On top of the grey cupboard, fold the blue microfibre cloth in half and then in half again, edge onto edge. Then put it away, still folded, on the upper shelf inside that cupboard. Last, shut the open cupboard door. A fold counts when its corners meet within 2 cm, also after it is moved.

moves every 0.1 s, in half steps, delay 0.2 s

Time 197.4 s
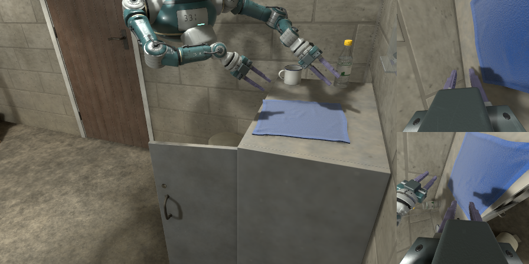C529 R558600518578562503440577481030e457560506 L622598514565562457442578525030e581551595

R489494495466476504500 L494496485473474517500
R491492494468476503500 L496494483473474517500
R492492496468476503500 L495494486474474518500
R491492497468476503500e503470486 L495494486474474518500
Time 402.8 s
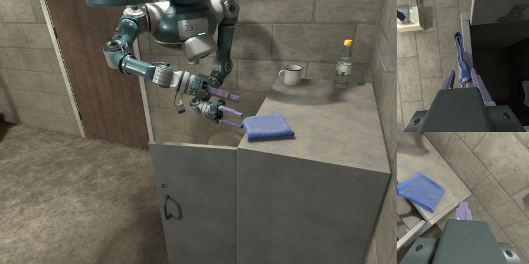C529 R523586455594533491512443419000e425556496 L532629502574502433499600501043e518594575

L491504516
L487502524
L484500530
L483500531
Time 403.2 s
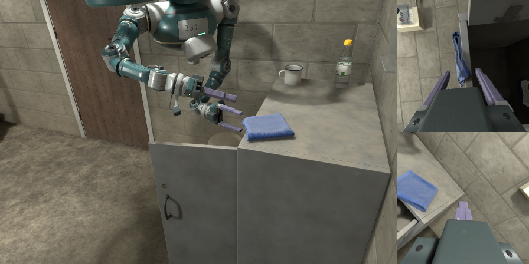C529 R521584451595527487506440420000e424558496 L531631503574502433499600501064e516594575

L485500527
L489500520
hold
hold
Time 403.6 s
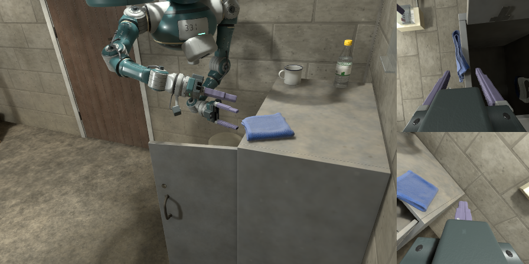C529 R521584451595527487506440420000e424558496 L528631509574502433499600501064e516595579

hold
hold
R500508500e502508499 L500508500e503508498
R500524500e502522499 L500522500e502524499
R500542500e503540501 L501540502e502538499
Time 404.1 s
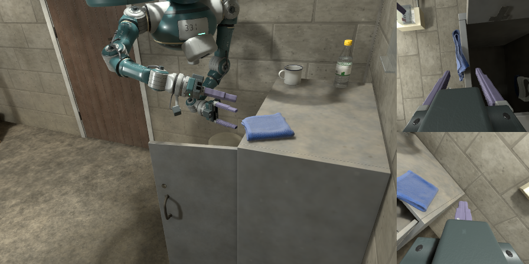C529 R521584451595527487506440420000e424558496 L528631510574502433499600501064e516595579

R500554500e504550502 L500554500e494544495
R500556500e504554502 L500558500e492544491
R500552500e503550501 L499552498e495544496
R500548500e502548499 L500548500e500546500
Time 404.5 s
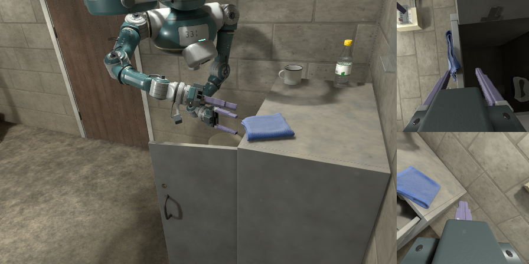C529 R521592451595527487506440420000e424564497 L528639510574502433499600501064e515601579

R500546500e500546500 L500546500e501548502
R500546500e500546500 L500548500e501548502
R500546500e500546500 L500548500e501548502
R500542500e499544498 L500542500e506550505
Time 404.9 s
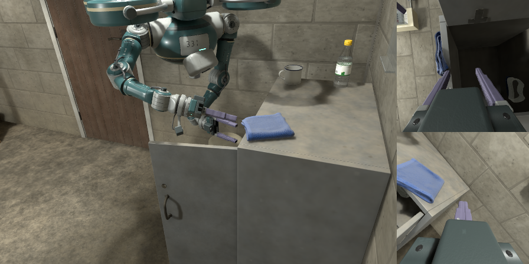C529 R521602451595527487506440420000e425574497 L528648510574502433499600501064e515610578

R500530500e498534497 L500528500e511546509
Re498516497
hold
R499498498
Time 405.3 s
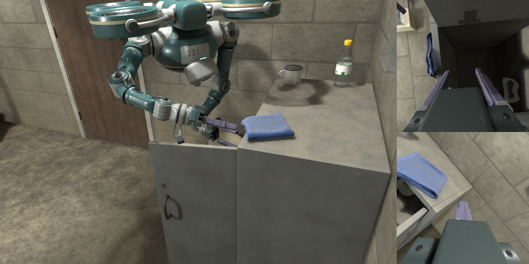C529 R521609451595527487506440420000e424582497 L528655510574502433499600501064e516619579

hold
hold
L500480500498500490500
L499460498495500479500
L499444498493500473500
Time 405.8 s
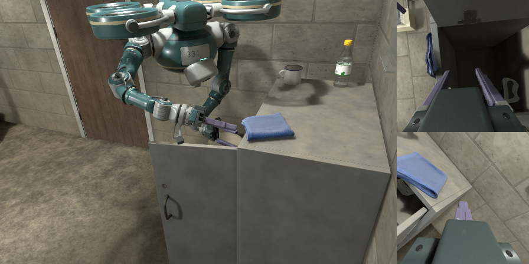C529 R521609451595527487506440420000e424583496 L528655510574502433499600501064e516620579

L499436496491500470500
L501434497490500468500
L499436496490500468500
L499440496491500470500
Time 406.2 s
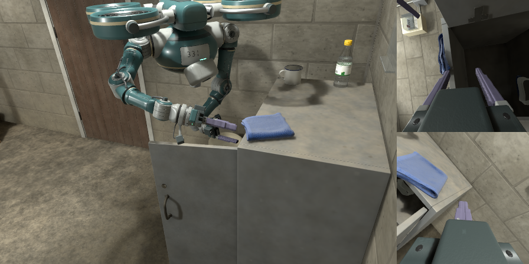C529 R521609451595527487506440420000e424583496 L528646510573488433515599498064e517620579

L504448492493500476500
L513462486496502483500e517500503
L521478481e516500501
L521490481499500498500e512500499
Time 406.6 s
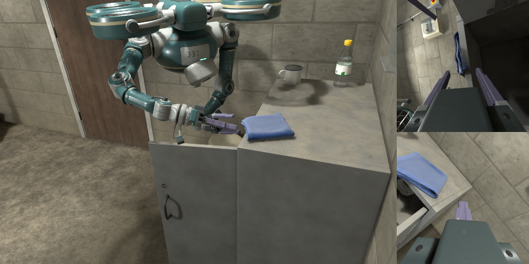C529 R521609451595527487506440420000e424583496 L528634509569470434534594492064e521620578

L517496483
L515498487
L514498488
L514498488
